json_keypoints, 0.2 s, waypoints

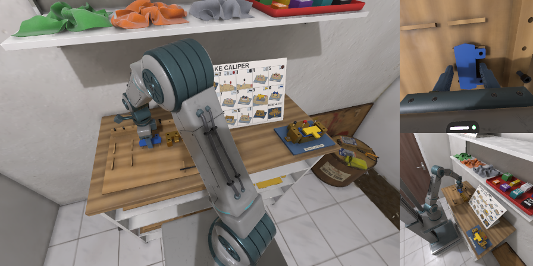R 507 222 32, 0 0 -100, 100 -3 0, 52. Base. Head -15 49. Camera -1 130 610, 64 -17 -75, -26 -96 0
{"arm": {"points": [507.4, 222.0, 151.8, 471.6, 223.5, 31.8, 543.3, 221.1, 31.8]}, "base": [0.0, 0.0, 0.000], "head": [-0.266, 0.848]}

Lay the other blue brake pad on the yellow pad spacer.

{"arm": {"points": [507.4, 222.0, 151.9, 491.6, 222.8, 31.9, 523.3, 221.8, 31.9]}, "base": [0.0, 0.2, 0.000], "head": [-0.263, 0.848]}
